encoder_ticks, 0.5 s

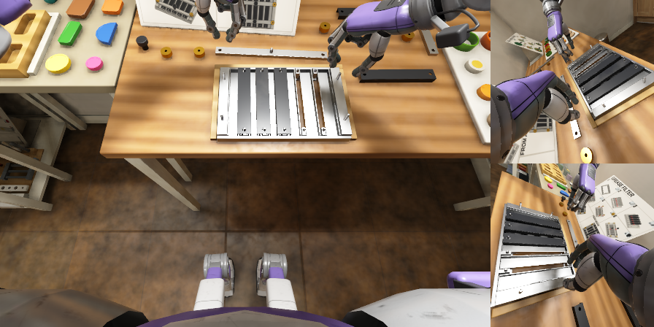R joints 122 67 -112 111 95 -39 -12, 481 -207 87, 1 0 -100, 62 78 0, 32, tips 15 23 125, 24 70 125, 7 71 125, -10 40 66. L joints 100 28 -76 70 107 -71 -56, 559 47 98, 0 -1 -100, 3 100 -1, 12, tips 15 -34 124, 24 -60 125, 6 -60 125, -10 -40 66. Torso joints 456. Base. Head 0 69. Camera 131 0 436, 36 0 -93, 0 -100 0
3437,2806,770,3309,3132,1605,1914,32,15,23,125,24,70,125,7,71,125,-10,40,66,3183,2370,1184,2846,3262,1244,1408,12,15,-34,124,24,-60,125,6,-60,125,-10,-40,66,456,0,0,2048,2047,2830

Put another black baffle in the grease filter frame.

3453,2898,753,3269,2887,1581,2322,32,15,23,125,24,70,125,7,71,125,-10,40,66,3183,2369,1184,2845,3262,1244,1407,12,15,-34,124,24,-60,125,6,-60,124,-10,-40,66,456,0,0,2048,2047,2830
